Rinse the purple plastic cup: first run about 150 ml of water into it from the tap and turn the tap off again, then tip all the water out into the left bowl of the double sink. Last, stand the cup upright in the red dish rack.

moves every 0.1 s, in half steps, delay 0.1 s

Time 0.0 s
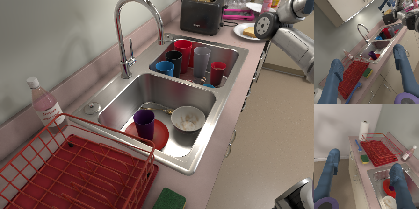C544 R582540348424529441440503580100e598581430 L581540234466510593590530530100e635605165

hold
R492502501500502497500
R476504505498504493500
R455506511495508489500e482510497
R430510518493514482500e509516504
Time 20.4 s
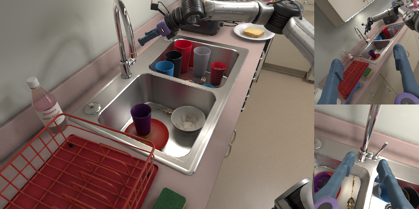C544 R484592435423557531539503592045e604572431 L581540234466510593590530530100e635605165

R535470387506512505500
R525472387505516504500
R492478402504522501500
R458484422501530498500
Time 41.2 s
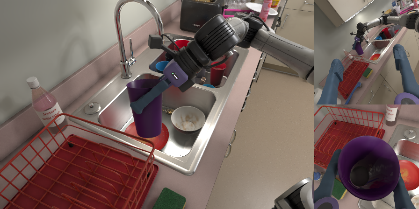C544 R484584340425565489514532594087e564573412 L581540234466510593590530530100e635605165

R398482473524486500500e451462432
R392496488516490502500
R389502496512492504500
R389504496512492504500
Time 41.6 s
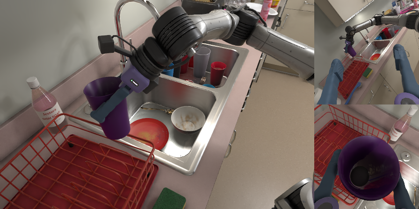C544 R463579333426567494503512599087e552564396 L581540234466510593590530530100e635605165

R389508496510492503500
R392518498509492504500
R411544500508494503500
R434568502506498502500
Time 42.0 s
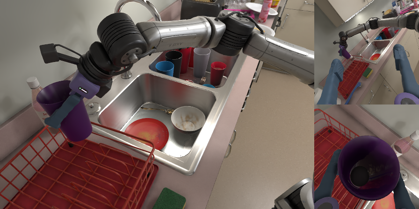C544 R439580332426567495496503600087e543563379 L581540234466510593590530530100e635605165

R463584503
R485590504500500503500
R495586506e500528517
R498576503
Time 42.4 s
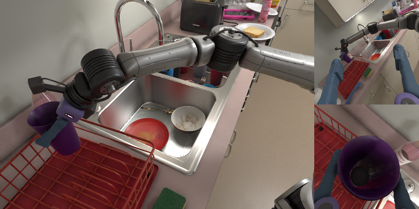C544 R429597331426567496495500600087e540570373 L581540234466510593590530530100e635605165

R500558500500500500500
R500540500
R502528501
R502520501
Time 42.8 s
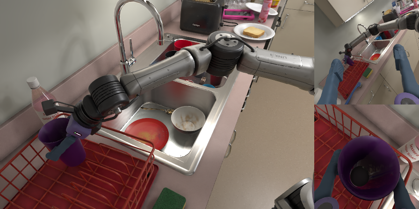C544 R429610332425566496495500600087e539574375 L581540234466510593590530530100e635605165

R500512500
hold
hold
hold
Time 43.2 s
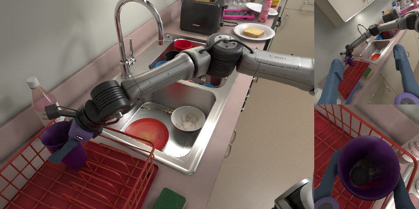C544 R429613332425566496495500600087e539575375 L581540234466510593590530530100e635605165

hold
hold
hold
hold
